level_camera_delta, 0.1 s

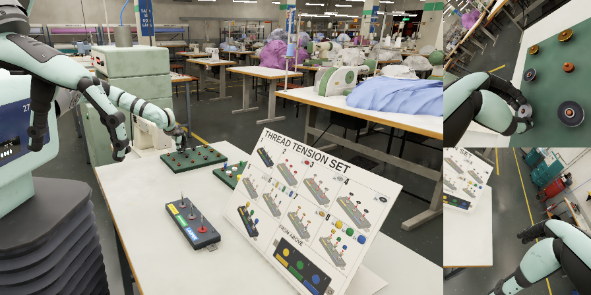R -154 111 293, 0 100 0, 99 0 -15, 81, tips 13 -10 103, 18 89 104, 3 90 105. L -190 502 1251, 1 100 2, -33 3 -94, 20, tips 13 -22 105, 20 -55 106, 6 -55 106. Base. Camera 1336, 0 37 93, 100 1 0

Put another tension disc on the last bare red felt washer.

R500500500 L500500500500500500485t500494498i499502499m500502499 B500500500
